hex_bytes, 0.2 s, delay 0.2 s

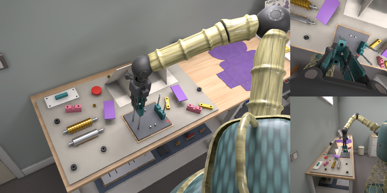R 52 874 663, 0 100 0, 85 0 52, 20. Base. Camera 1097, 8 78 62, 100 -10 0

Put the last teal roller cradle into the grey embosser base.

8017FB833800800800EBE800800800
